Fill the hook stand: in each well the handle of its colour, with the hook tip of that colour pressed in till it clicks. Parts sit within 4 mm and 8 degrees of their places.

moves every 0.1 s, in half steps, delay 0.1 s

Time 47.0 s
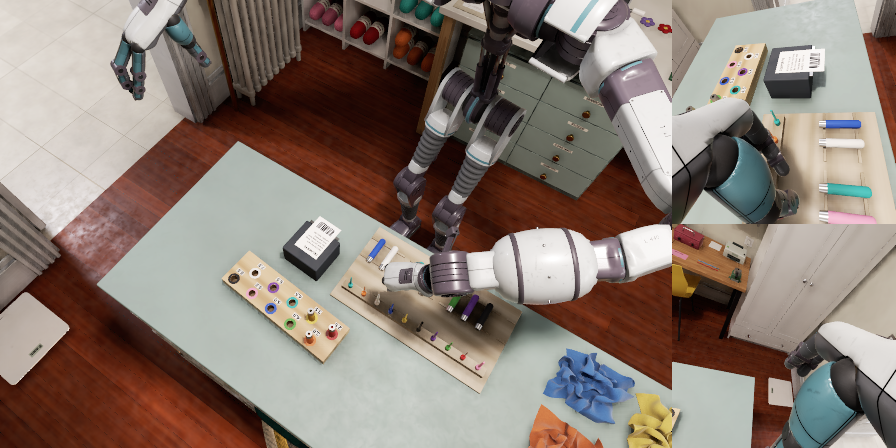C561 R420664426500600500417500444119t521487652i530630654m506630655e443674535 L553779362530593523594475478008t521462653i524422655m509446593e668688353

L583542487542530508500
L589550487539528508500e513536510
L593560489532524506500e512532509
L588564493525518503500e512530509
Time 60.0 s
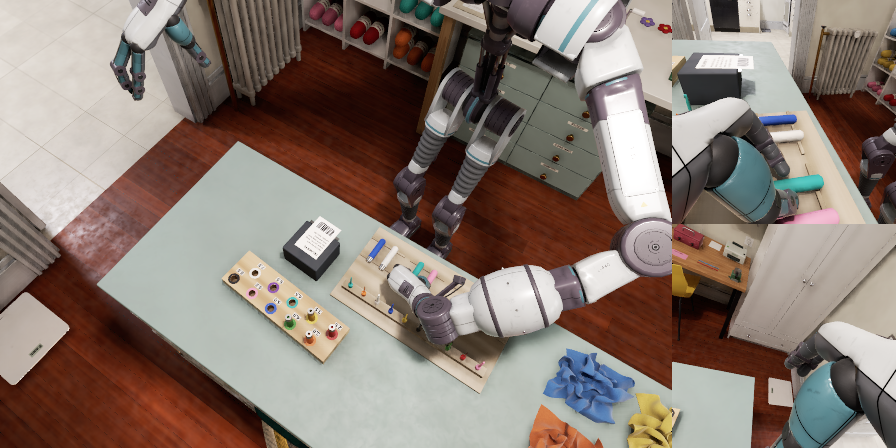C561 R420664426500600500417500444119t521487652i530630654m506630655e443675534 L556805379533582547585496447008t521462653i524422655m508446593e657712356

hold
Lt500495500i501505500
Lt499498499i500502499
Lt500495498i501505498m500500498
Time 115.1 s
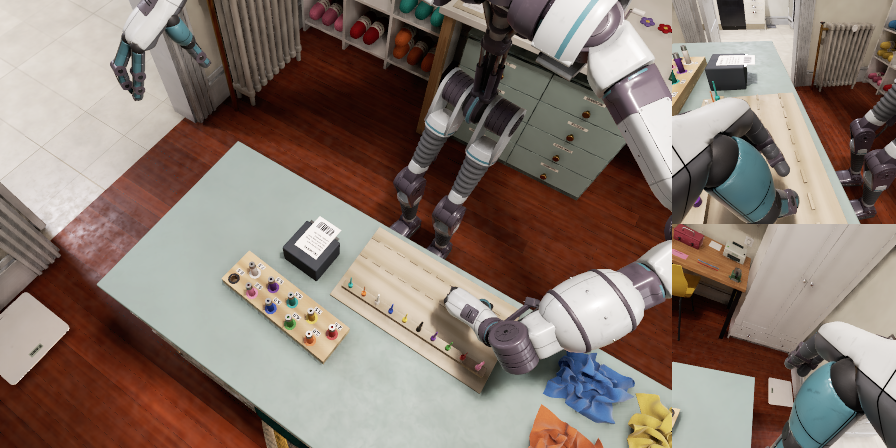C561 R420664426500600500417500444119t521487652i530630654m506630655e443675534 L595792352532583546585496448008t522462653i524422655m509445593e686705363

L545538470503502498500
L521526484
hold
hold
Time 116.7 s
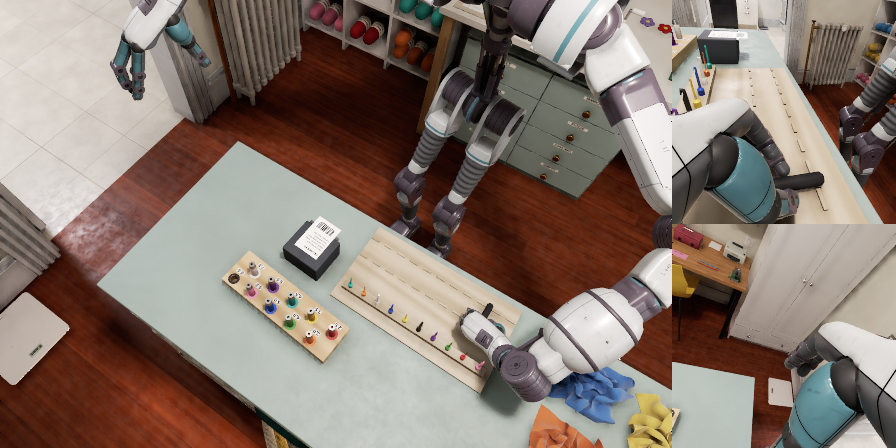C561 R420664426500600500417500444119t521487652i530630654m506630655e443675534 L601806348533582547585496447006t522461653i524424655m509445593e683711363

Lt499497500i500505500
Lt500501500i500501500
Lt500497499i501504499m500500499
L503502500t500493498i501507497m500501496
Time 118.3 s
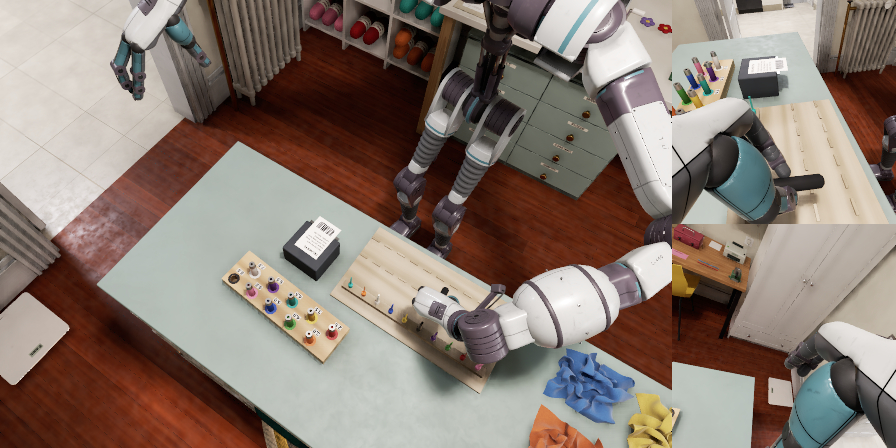C561 R420664426500600500417500444119t521487652i530630654m506630655e443674534 L559778352528592527592483463003t521459653i524426655m509445581e671703357

L401466518462480504500t502492498i501508498m500499498
L400468521462480504500
L401472523462480504500t501491498m500500499e442492484
L400476521462480504500e431494485
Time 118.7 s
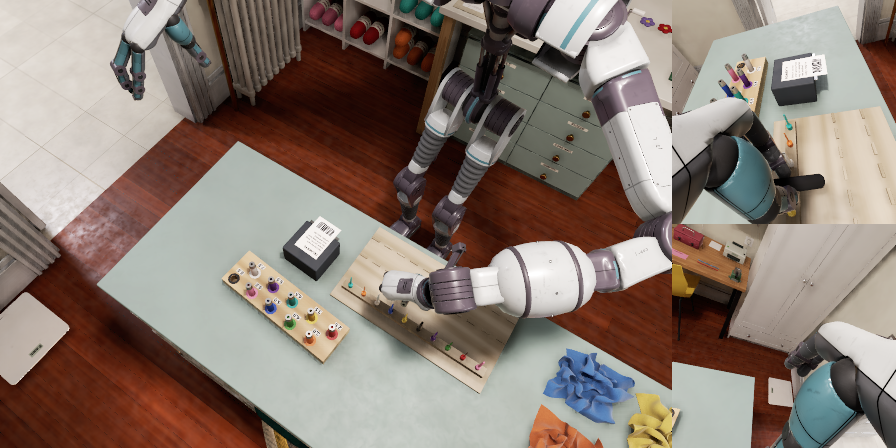C561 R420664426500600500417500444119t521487652i530630654m506630655e443674534 L540772355525596509595477480003t522459653i524427655m509444579e661702354

L399480522462480504500e419500486
L397482524462480504500
L398486525462480504500
L396488522461480502500
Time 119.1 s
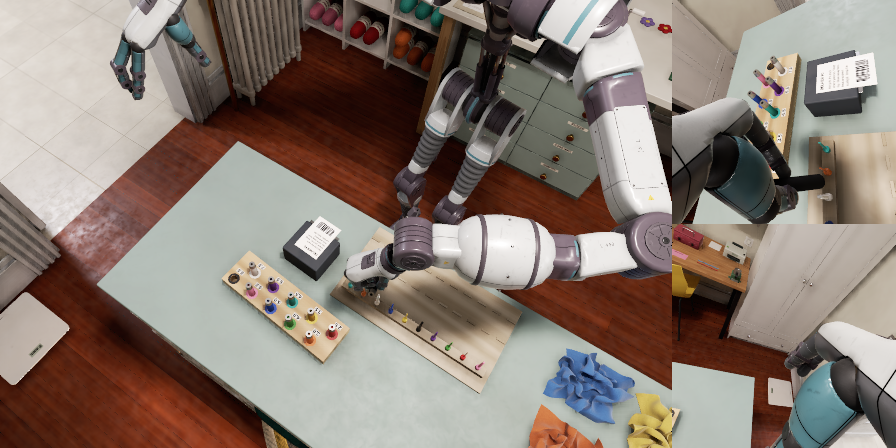C561 R420664426500600500417500444119t521487652i530630654m506630655e443675534 L519768359524596487597476500002t522458653i524427655m509444579e642703352

L397492524461480502500
L395496525461480502500e371510516
L397500526461480502500e364508524
L395502528461480502500
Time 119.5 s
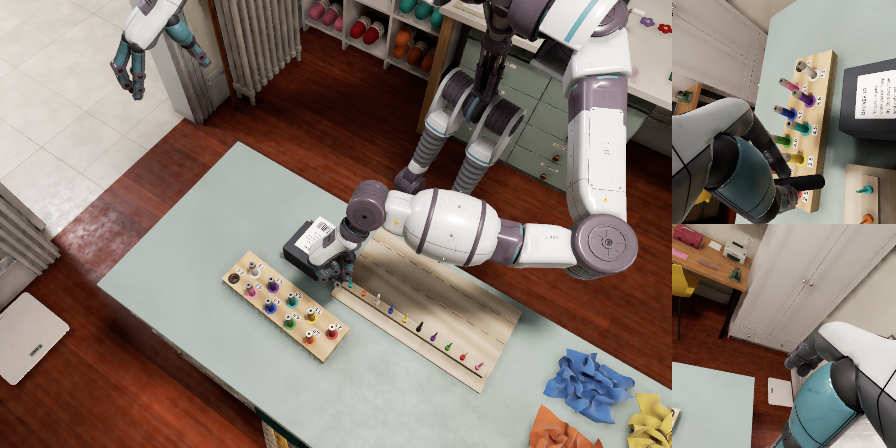C561 R420664426500600500417500444119t521487652i530630654m506630655e443674534 L498766363526591467596480520002t522458653i524427655m509444579e616705355

L395508528461480502500
L394512526460480500500
L395514528462480499500e356508565
L395520530463482501500e359506576
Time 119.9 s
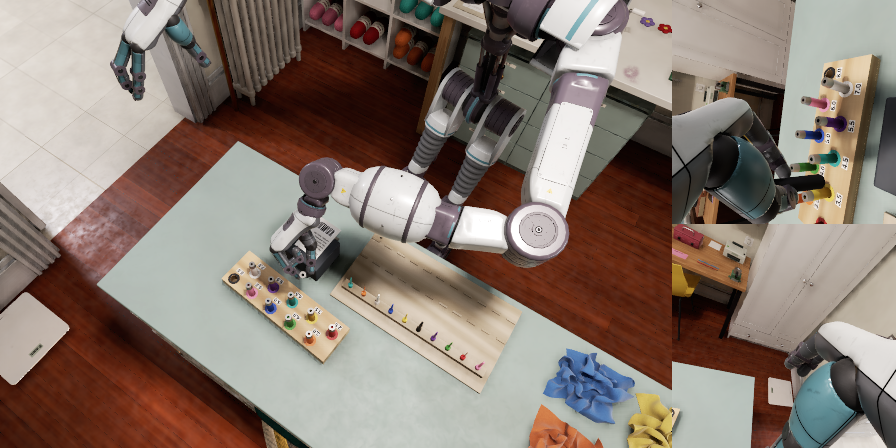C561 R420664426500600500417500444119t521487652i530630654m506630655e443674534 L476767367532580449592488538002t522458653i524427655m509444579e587708365

L391522528464484502500e364508589
L389530530467484500500e368514604
L388538531473488501500e372516616
L388546531477490500500e382520629
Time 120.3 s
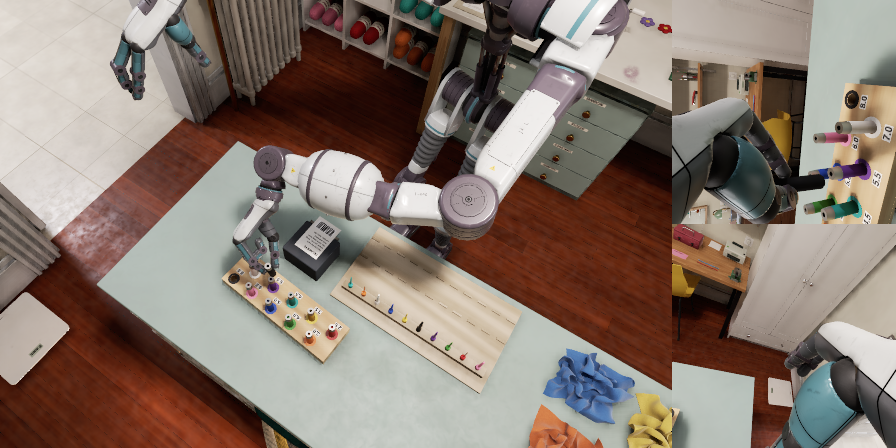C561 R420664426500600500417500444119t521487652i530630654m506630655e443675534 L454770373539566436586498551002t522458653i524427655m509444579e559710386

L395552528483494501500e397520632
L408558525488498501500
L441558518
L467548510497502502500
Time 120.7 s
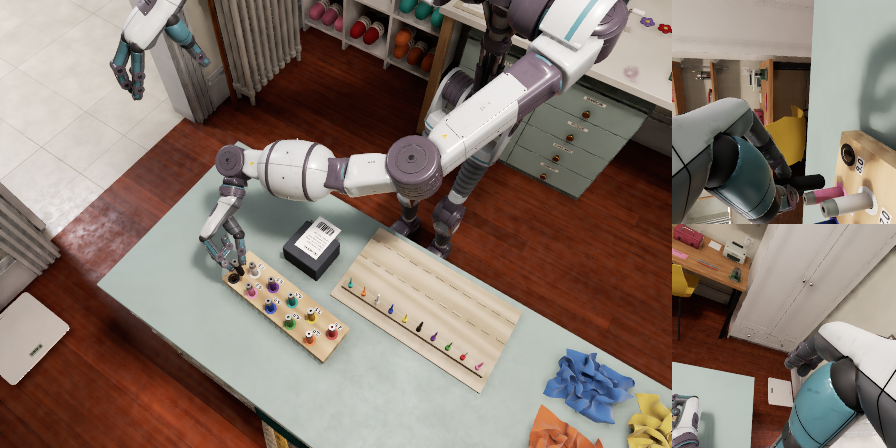C561 R420664426500600500417500444119t521487652i530630654m506630655e443675534 L434781378543560432583503556002t522458653i524427655m509444579e540714413

L490530500
L500516500
Lt502494498i501506498
Lt502497499i501503499
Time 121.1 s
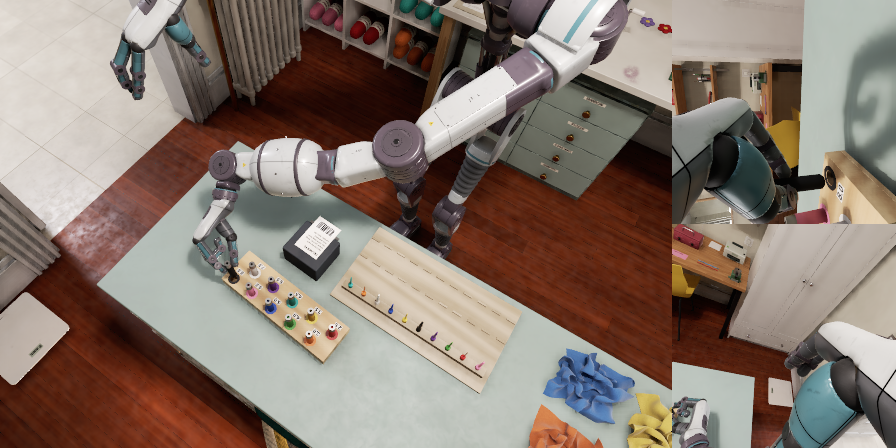C561 R420664426500600500417500444119t521487652i530630654m506630655e443675534 L431785379542560431583505555002t522458653i524427655m509444579e539716417

Li500503499m500500502
Lt501497499m500501503
Li500503499m500501503
Lm500500502
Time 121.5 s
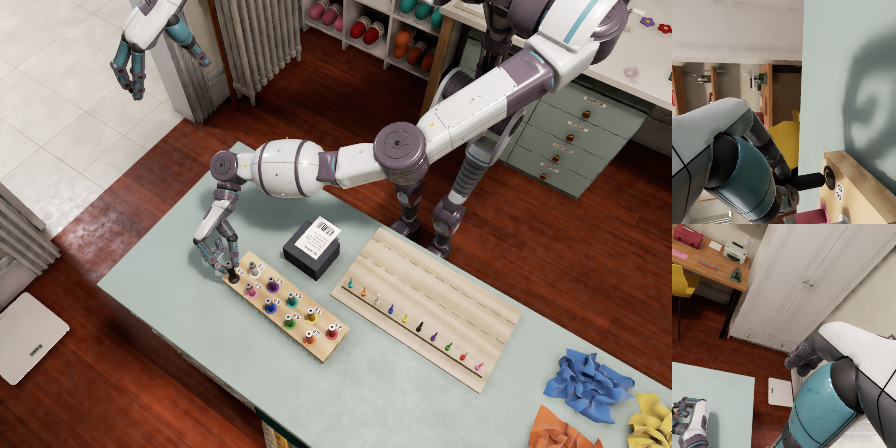C561 R420664426500600500417500444119t521487652i530630654m506630655e443675534 L431786379542560431584505555003t523459653i524426655m509445581e539716417

hold
L498506497499500498500
L498510494498500497500
L498514497
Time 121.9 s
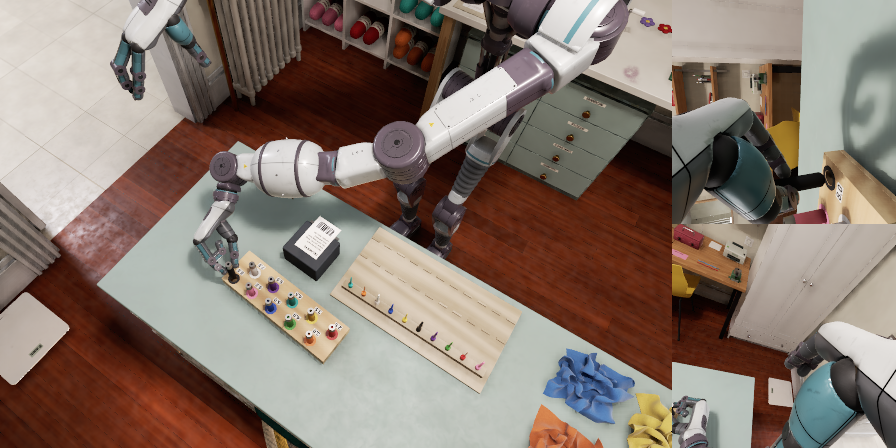C561 R420664426500600500417500444119t521487652i530630654m506630655e443675534 L431787378543558431584504555003t523459653i524426655m509445583e538716419

L499512498
L498514501
L500514500
L501510502
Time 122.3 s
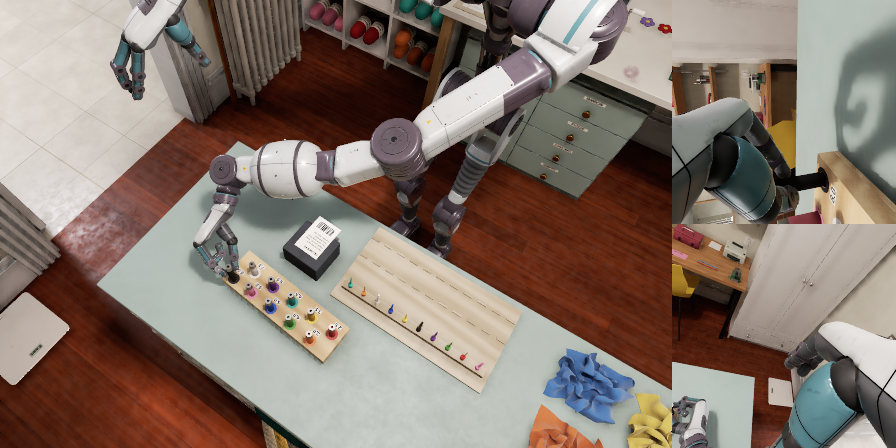C561 R420664426500600500417500444119t521487652i530630654m506630655e443675534 L431789378543558431584504555003t523459653i524426655m509445583e538717421

L500504500
hold
hold
L500508500
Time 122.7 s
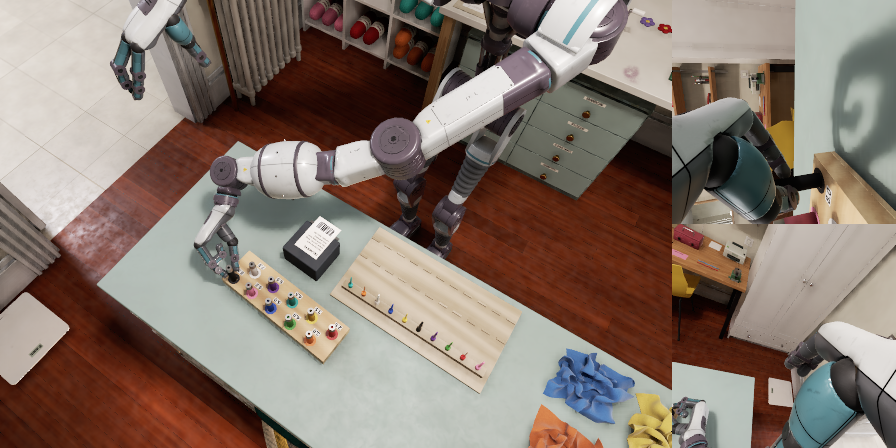C561 R420664426500600500417500444119t521487652i530630654m506630655e443675534 L431790378542558431584504555003t523459653i524426655m509445583e538718422

L500516500
L501522502
L500520500
L500516500t499497499m500500501
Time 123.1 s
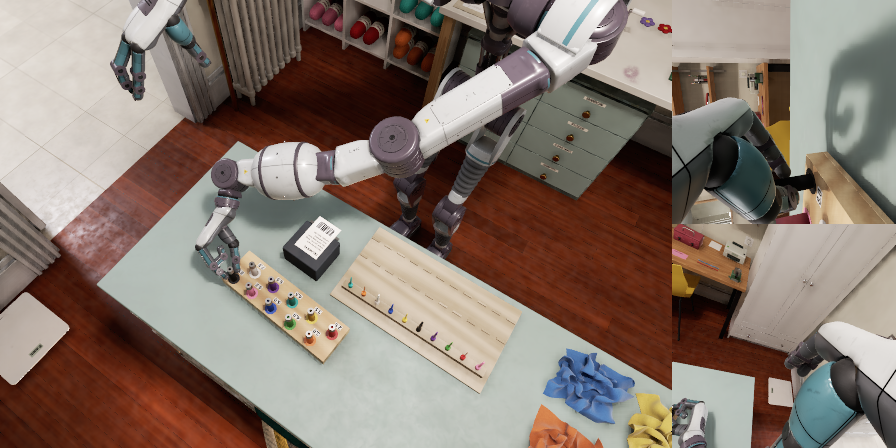C561 R420664426500600500417500444119t521487652i530630654m506630655e443675534 L431794378543558431584504555003t523459653i524426655m509445583e537719425

L500512500i500502500
L501506502t500499500i500501500
L501504502t501500500i500500499m500500499
L498502501t501501500i500500499m500500499
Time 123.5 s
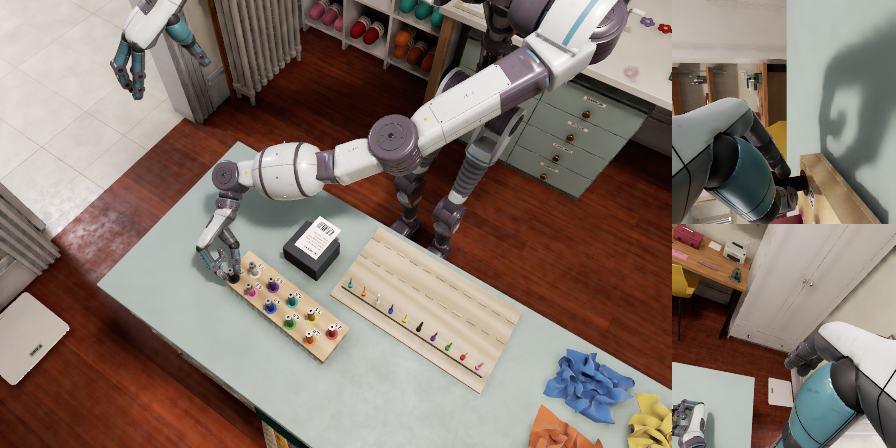C561 R420664426500600500417500444119t521487652i530630654m506630655e443675534 L431795378542558431584504555003t522459653i524426655m509445583e537720426

Lt501501500i500499500
Lt501502500i500498500
Lt501504500i500497500
Lt500506500i499493500m500500503
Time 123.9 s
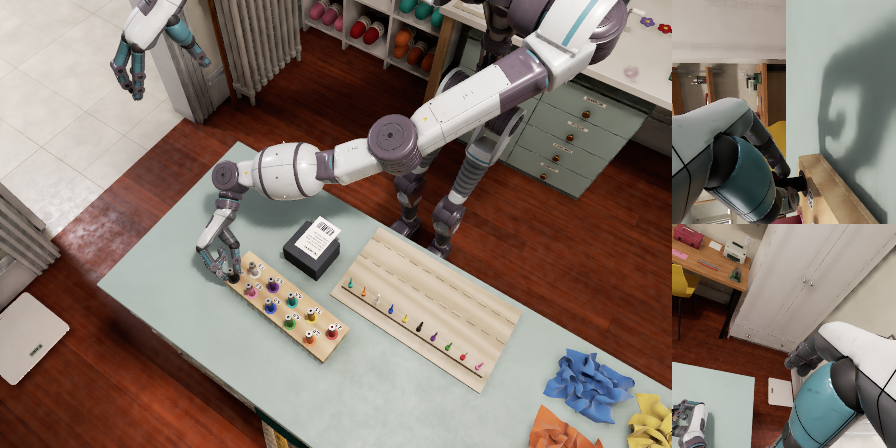C561 R420664426500600500417500444119t521487652i530630654m506630655e443675534 L431795378542558431584504555008t523462653i524423654m509445583e537720426

Lt499505500m500499504
Lm500498505
L498498501t499502500i500498500m500500503
L495492509i500499500m499500503
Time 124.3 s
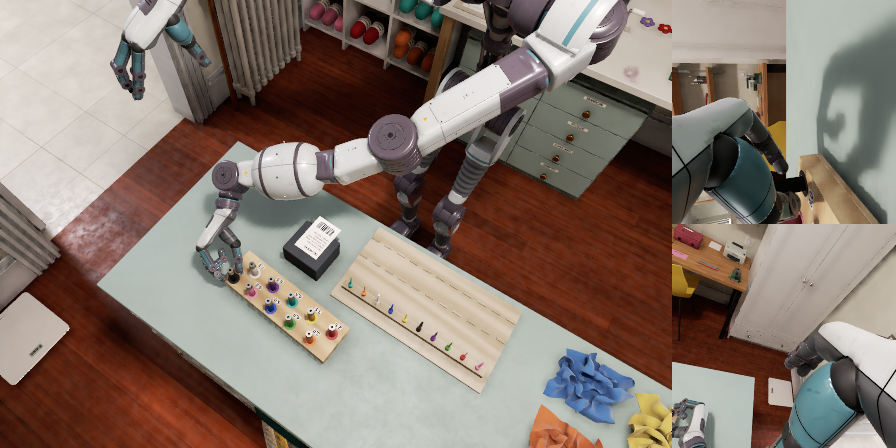C561 R420664426500600500417500444119t521487652i530630654m506630655e443675534 L431795378542558431584504555015t522466653i523418654m509444588e537720426

L490482520m499500502
L488468534m500500502
L493456540501500502500m500500502
L516446533502498503500
